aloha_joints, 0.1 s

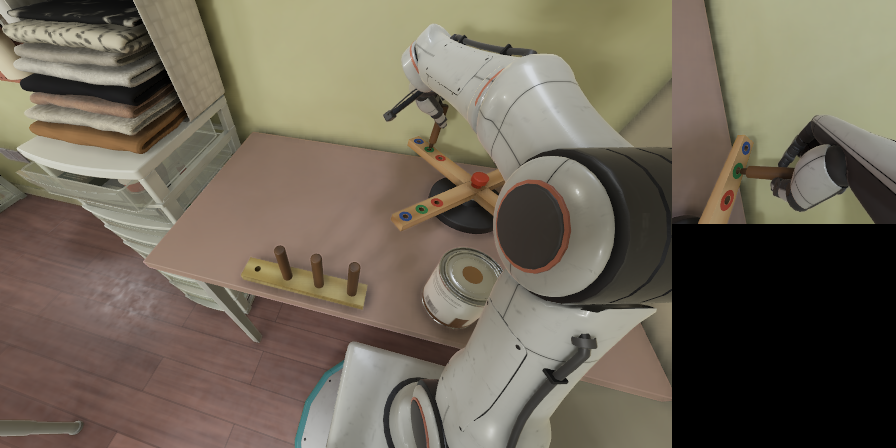R joints -16 11 89 -55 43 -7, 752 65 185, 30 -57 -76, 91 41 6, 5, tips 22 49 176, 22 88 178, 10 64 89, -14 61 79, -31 59 72. Torso joints 421. Camera 15 176 558, 61 16 -78, 25 -97 0
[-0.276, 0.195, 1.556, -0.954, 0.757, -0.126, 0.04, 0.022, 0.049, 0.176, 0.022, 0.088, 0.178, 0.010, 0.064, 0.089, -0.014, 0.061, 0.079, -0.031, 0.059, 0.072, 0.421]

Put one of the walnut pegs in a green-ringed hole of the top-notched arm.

[-0.282, 0.198, 1.561, -0.976, 0.758, -0.109, 0.00, 0.023, 0.062, 0.172, 0.024, 0.076, 0.174, 0.009, 0.064, 0.089, -0.014, 0.062, 0.079, -0.031, 0.059, 0.072, 0.421]
